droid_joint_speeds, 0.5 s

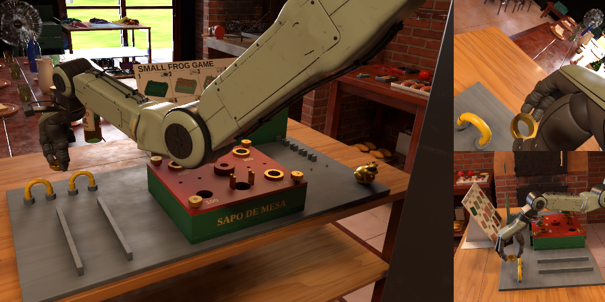R joints -36 40 63 -8 -66 14, 699 438 95, 1 1 -100, 92 39 1, 37, tips 20 27 148, 31 84 150, 8 83 149, -13 50 71. Torso joints 791. Base. Camera -288 308 522, 88 -27 -39, -28 -96 3

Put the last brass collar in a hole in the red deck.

[0.06, -0.45, 0.92, -0.06, -0.49, 0.05, 0.81, 0.000, 0.000, 0.000, 0.000, 0.000, 0.000, 0.000, 0.000, 0.000, 0.000, 0.001, -0.003, 0.000, 0.000, 0.000, 0.000]
